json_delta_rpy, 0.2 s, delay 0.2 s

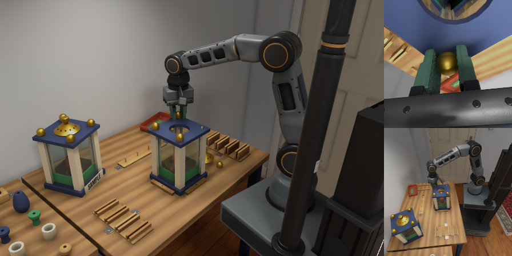R 460 161 998, 1 0 -100, 30 95 1, 24. Base. Camera -392 776 1516, 69 -55 -48, -61 -79 2

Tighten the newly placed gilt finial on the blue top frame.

{"arm": {"rotation": {"roll": 0.1, "pitch": 0.4, "yaw": -25.7}, "grip": 0.00}}
